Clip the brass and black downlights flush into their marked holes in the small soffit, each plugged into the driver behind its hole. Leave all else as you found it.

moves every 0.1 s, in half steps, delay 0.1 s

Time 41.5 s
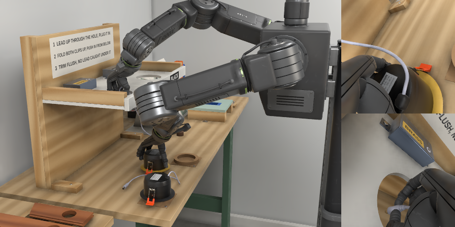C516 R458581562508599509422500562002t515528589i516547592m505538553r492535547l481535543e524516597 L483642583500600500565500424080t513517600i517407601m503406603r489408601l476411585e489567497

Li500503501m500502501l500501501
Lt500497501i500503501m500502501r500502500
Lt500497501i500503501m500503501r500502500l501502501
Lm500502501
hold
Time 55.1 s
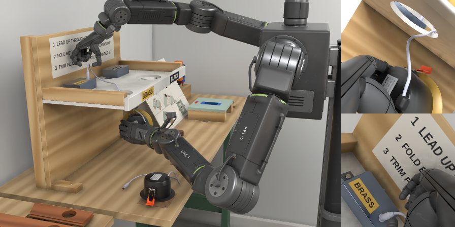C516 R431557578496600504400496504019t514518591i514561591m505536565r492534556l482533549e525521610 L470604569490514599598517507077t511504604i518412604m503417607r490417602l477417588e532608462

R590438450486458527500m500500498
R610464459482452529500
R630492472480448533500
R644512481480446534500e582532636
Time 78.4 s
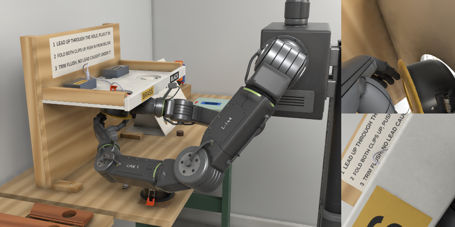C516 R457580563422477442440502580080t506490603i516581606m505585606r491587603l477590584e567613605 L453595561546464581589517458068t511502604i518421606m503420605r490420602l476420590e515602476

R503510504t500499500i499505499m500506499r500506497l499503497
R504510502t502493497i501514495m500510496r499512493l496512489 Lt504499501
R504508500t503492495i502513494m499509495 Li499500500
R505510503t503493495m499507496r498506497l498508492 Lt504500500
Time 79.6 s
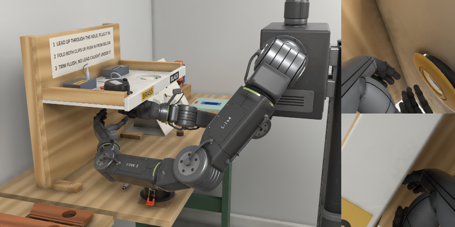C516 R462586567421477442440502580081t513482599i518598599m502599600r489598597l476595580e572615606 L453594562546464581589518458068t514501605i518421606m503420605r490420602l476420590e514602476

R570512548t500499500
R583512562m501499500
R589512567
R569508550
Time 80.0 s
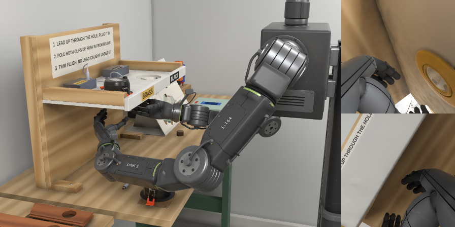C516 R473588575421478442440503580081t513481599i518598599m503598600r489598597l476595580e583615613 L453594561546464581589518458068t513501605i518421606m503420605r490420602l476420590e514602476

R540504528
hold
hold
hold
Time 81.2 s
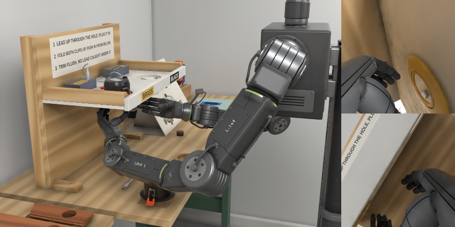C516 R479589580422477442440503580081t513481599i518598599m503598600r489598597l476595580e592615618 L456587562538448576591507459067t513501605i518421606m503420605r490420602l476420590e518604475

L511472501514500482500e509506496
L506478501e501498494
L504482500e493494492
L504488502501500498500e494494494
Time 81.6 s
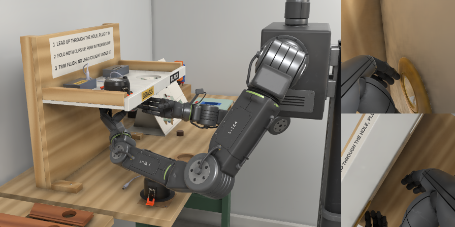C516 R479589580422477442440503580081t513481599i518598599m503598600r489598597l476595580e592615618 L457583562532439572591501460067t513501605i517421605m503420605r490420602l476420590e520606474

L504490502
L505492503502500501500i502499500
L505492503
hold
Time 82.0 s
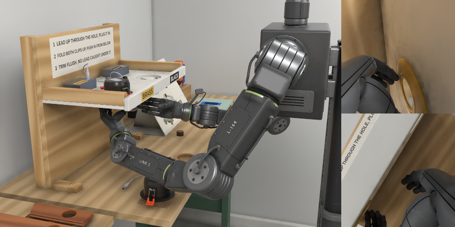C516 R479589580421477442440503580081t513481599i518598599m503598600r489598597l476595580e592615618 L457582562531439572592499460067t513501605i515421605m503420605r490420602l476420590e520605473

Li503499500
R508500498509500505500t500506503i500494503m500495503r500494503l500496503 L501502494t499506500i504492500m500494500r500494500l500495498
R518504491527498514500t500511505i500489506m500490505r500489505l500491506 L496518482499500502500t500511498i505485497m500488499r500488499l500493496
R526508485544496523500t500511505i500489505m500489504r500488504l500491506 L492532468492494502500t500515494i506479492m500484496r500484496l500487491
R530512477556496527500t500510503i500488503m500489502r500490502l500491506 L494542460481486501500t501516492i504479488m500486494r500486494l499484488
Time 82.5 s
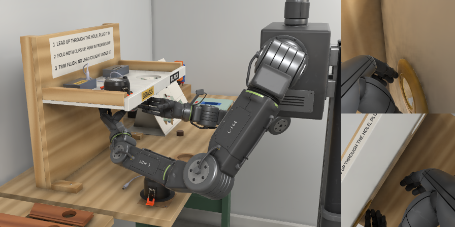C516 R480589580422478441440498580081t513486602i518593602m503593603r489593600l476591583e593615618 L456583561532438572592500460080t513507604i517412605m503414605r489414602l477417588e520605473

R530514473558494528500t500510501i500490501m500490501r500490500l500494504 L498538456470476502500t500517489i499484488m500483489r500484490l498483486
R532514474559494529500i500490500m500487500r500488500l500494503 L506532455460468504500t499515489i498488490r500486489l497486486
R532512474559494529500t500505500i500489500m500488500r500488500l500492503 L511526458453462503500t499509492m500490492r500490492
R534510475558494531500t500507500i500488500m500488500r500487500l500491503 L513524459449460502500i499498497l499497496
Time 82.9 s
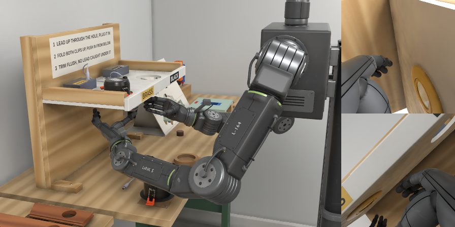C516 R485592576426486434441464573067t513499605i518578605m503578605r489578602l476582589e596614620 L455590555523450583595496470080t513527594i519392593m503394595r489394592l475399574e524605465

R533510477558494531500t500512500i500495500m500495500r500495500l500491502 L513522462447458501500l499498497
R533510477558494531500t500511500i500495500m500495500r500495500l500494500 L512522461447458501500
R534510475559494529500t500504500i500496500m500498500l500495500 L512522461448458504500
R534512475559494529500t501514498i500488498m500493499l500497500 L513522462448460504500
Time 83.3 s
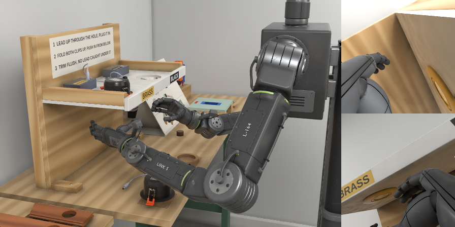C516 R490594571430497429448433554046t513510605i518568605m503568605r489568602l477570592e594609629 L456595549502477597600492496080t512531589i518390590m503390591r489389588l475397572e531603454

R534510475559494529500t500502500i500499500m500498500 L512522464446464503500
R534510475558494531500t501512498i500496499m500496499 L513522466446470503500e501470460
R531506476558494528500t500496501i500505501m500502501 L513522466446478503500
R528500476557494525500 L513520466444486504500
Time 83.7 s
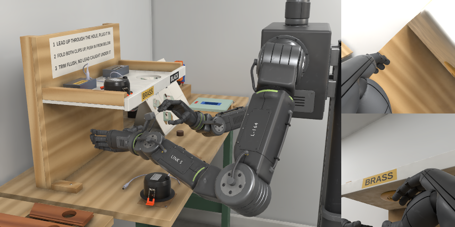C516 R495596567431510428460412526032t513518604i518561605m503563605r489565602l477568592e593605636 L457600543481507598598496519080t512531589i518390590m503390591r489389588l474396572e535601447

R526488477555492520500 L512518468442496503500
R522472480553490515500m500501500 L514516469439506504500
R516450483551488507500 L514516469440514502500
R508428489548488498500 L514516469438520501500
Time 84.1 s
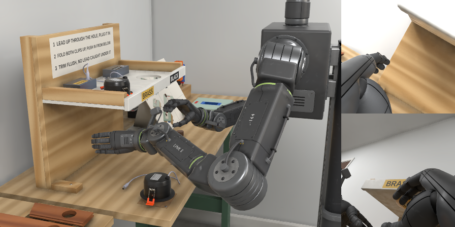C516 R499596563432524431471404495039t513514605i518565606m503565606r489565602l477567592e592600642 L459604537476537590597505524080t512531589i518390590m503390591r489389588l474396572e530591439

R500404491544488489500 L516516470437524499500
R494384494542488481500 L516516470437526499500
R489372499539488473500 L515516472437526499500
R486368501537490468500e402426532 L517516473436526500500
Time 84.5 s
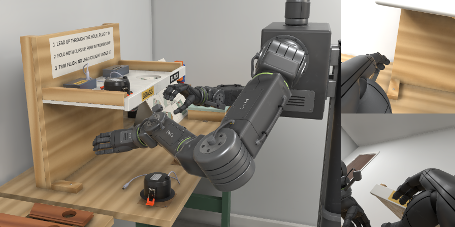C516 R499583562438544436469410469039t513514605i518565606m503565606r489565602l477567592e587593648 L461608532485566574599512509080t512531589i518390590m503390591r489389588l474396572e523577434

R483376507535496464500e394416525 L516516474436526500500
R478390511533502463500 L518516475436526500500
R475408516532512465500 L518518475437526499500
R469426524530520464500 L518518475437526499500
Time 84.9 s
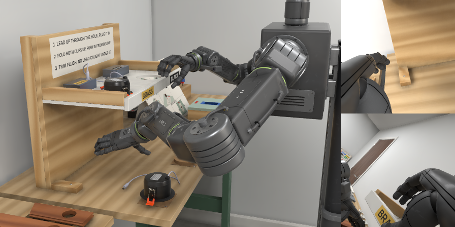C516 R496564563451568445454426451039t513514605i518565606m503565606r489565602l477567592e570581652 L463612527494588548599512491080t512531589i518390590m503390591r489389588l474396572e518570433

R464448530529530463500 L518518475437526499500
R458466537526536464500 L519520476437524499500
R456482540526542464500 L515516481446520499500
R455490542525546466500e446424487 L511510488
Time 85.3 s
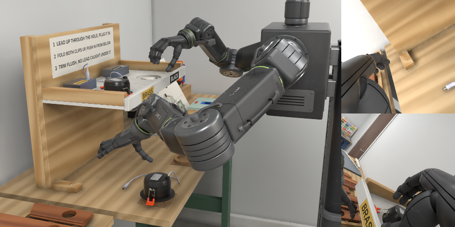C516 R490555568461585463433447448039t513514605i518565606m503565606r489565602l477567592e556567652 L466615522499599515596505474080t512531589i518390590m503390591r489389588l474396572e514569436

R455496542523550465500e453408491 L506502494484506501500
R455500542520552466500e462398491 Le493496505
R456504540517554468500e466396487
R458508541514556469500e473404483 L502498501e495492502
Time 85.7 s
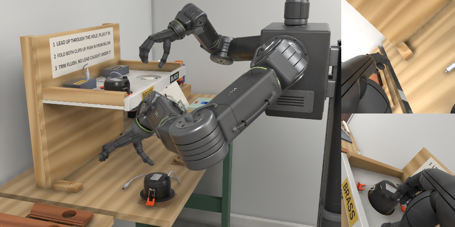C516 R483554575473595484412469463039t513514605i518565606m503565606r489565602l477567592e548554650 L467617520500600500595501468080t512531589i518390590m503390591r489389588l474396572e512570439

R459514539510556472500e476408481 Le498502504
R462518538506558472500e479404475
R464520538505560473500e484398471
R464520538502560474500e486396466
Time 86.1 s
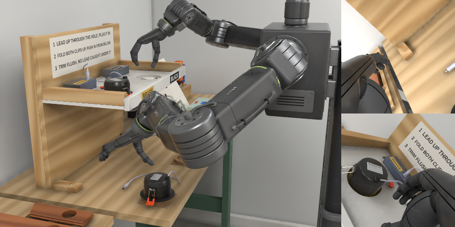C516 R476557582487599496401487491039t513514605i518565606m503565606r489565602l477567592e544538647 L467617520499600500595501468080t512531589i518390590m503390591r489389588l474396572e511569439

R472516532502550479500e487414464
R483508523502532488500e493446476
hold
hold
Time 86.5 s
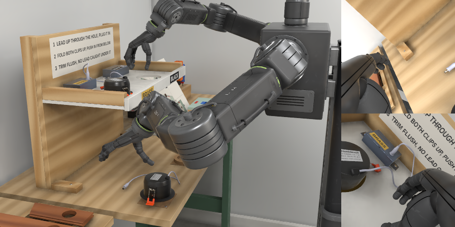C516 R471560587500600499402500520039t513514605i518565606m503565606r489565602l477567592e542524642 L467617519499600500595501468080t512531589i518390590m503390591r489389588l474396572e511569439

hold
hold
hold
Rt499497500i499504500m500496498r500499500
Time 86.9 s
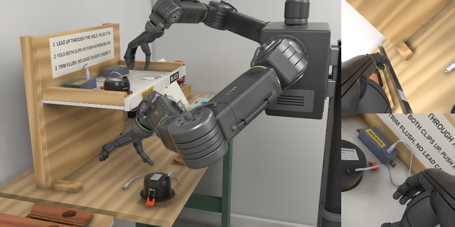C516 R471560588500600500402500522039t513514605i518565606m503565606r489565602l477567592e542523642 L467617520499600500595501468080t512531589i518390590m503390591r489389588l474396572e511569439

Rt500490501i498512501m500483489r501490496l501494499
Rt499482500i496519500m501476476r501472480l503479493
Rt500480498i496519498m502478465r502471464l506467476
Rt500486497m502489471r499482462l504474463
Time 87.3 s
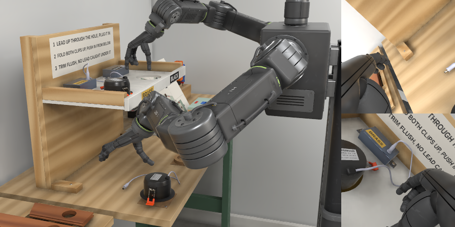C516 R471560588500600500402500522050t512500606i515582606m504543587r492544589l479551588e542523642 L467617520499600501595501468080t512531589i518390590m503390591r489389588l474396572e511569439

Rm501497484r501496475l502489468
Rm500499493r501501491
Rr500501497
Rr500500498
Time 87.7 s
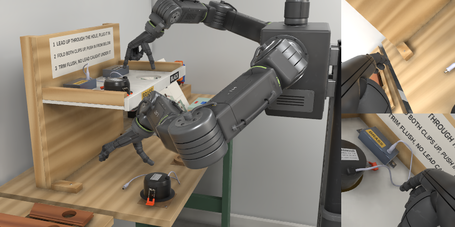C516 R471560588500600500402500522060t512490603i513588604m505537563r491534557l482533552e542523642 L467617520499600500595501468080t512531589i518390590m503390591r489389588l474396572e511569439

Rl500500499
L501498498 B500499500
L502498496 B500498500
L500498496 B500496501
L499500493 B500495501
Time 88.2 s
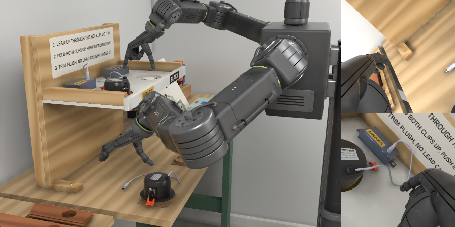C516 R471560588500600500402500522060t512490603i513588604m505536562r491534555l482533550e542523642 L467617520499600501595501468080t512531589i518390590m503390591r489389588l474396572e512569439

R504498502 L498500492 B499494501
L497498489 B499494501
L496498486 B500493501
L495498484500502500500 B500492501
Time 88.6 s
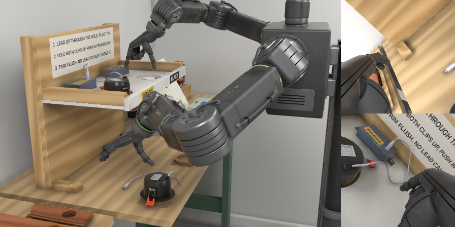C516 R472560590500600500402500522060t512490603i513588604m505536562r491534555l482533550e543523644 L467617520500600500595501468080t512531589i518390590m503390591r489389588l474396572e514568440

L493500483 B500490501
L493498483 B499490502
L494498481 B499489502
L493498478 B499488502
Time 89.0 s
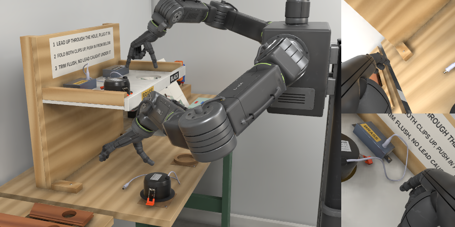C516 R473560593500600500402500521060t512490603i513588604m505536562r491534555l482533550e544523647 L467617520500600500595500468080t512531589i518390590m503390591r489389588l474396572e516567441

L491498475 B500487502
L488498476 B500487502
L488498476500502500500 B499486502
L489498474 B499485502
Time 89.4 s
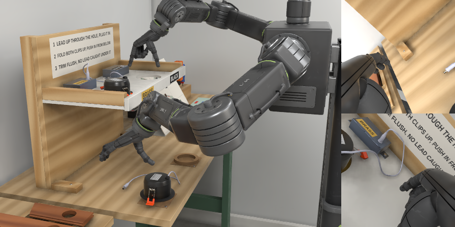C516 R475560597500600500402500521060t512490603i513588604m505536562r491534555l482533550e545523652 L467617520500600501595500468080t512531589i518390590m503390591r489389588l474396572e520565443

L489498469 B499484503
L489498469 B500484503
L486498470 B499484503
L485498469499502502500 B499483502
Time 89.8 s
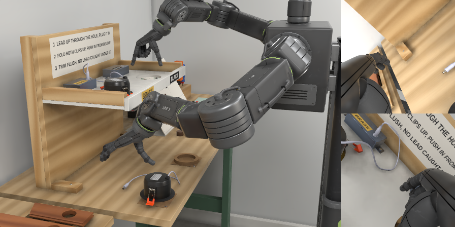C516 R477559602500600500402500520060t512490603i513588604m505536562r491534555l482533550e546523657 L468617520500600501595500468080t512531589i518390590m503390591r489389588l474396572e526562446

L486498467 B499483502
L486498466 B500482503
L488498467500502500500 B499482503
L486498466 B499482503
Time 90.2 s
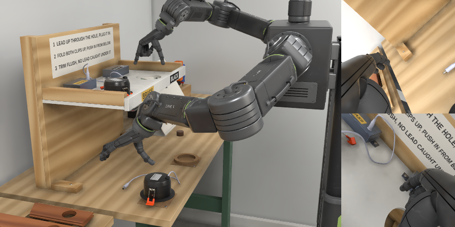C516 R479560608500600500402500519060t512490603i513588604m505536562r491534555l482533550e548523663 L468617521499600500595501468080t512531589i518390590m503390591r489389588l474396572e531560450

L486498466 B499482503
L486498466 B500482503
L485498465 B499482503
L484498467500502500500 B499482503
